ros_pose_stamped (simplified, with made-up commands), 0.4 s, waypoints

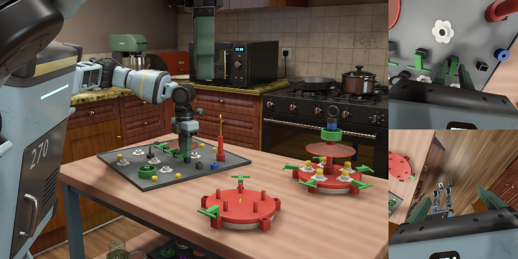R 422 -265 426, 0 0 -100, 0 -100 0, 110. L 388 512 49, 0 0 -100, 54 -84 0, 27. Base. Camera 399 -795 473, 2 97 -25, 100 -2 -2
right_pose: {position: {x: 0.4220, y: -0.2654, z: 0.4257}, orientation: {x: -1.000, y: -0.001, z: 0.001, w: 0.001}}
right_gripper: {position: 0.1100}
left_pose: {position: {x: 0.3884, y: 0.5116, z: 0.0489}, orientation: {x: -0.960, y: -0.279, z: 0.000, w: 0.000}}
left_gripper: {position: 0.0273}
base: {forward: 0.0000, left: 0.0000, turn_left: 0.000}

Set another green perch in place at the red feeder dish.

right_pose: {position: {x: 0.4216, y: -0.2657, z: 0.4262}, orientation: {x: -1.000, y: -0.001, z: 0.001, w: 0.003}}
left_pose: {position: {x: 0.3884, y: 0.5116, z: 0.0469}, orientation: {x: -0.960, y: -0.281, z: -0.001, w: -0.001}}
base: {forward: -0.0002, left: 0.0004, turn_left: 0.000}
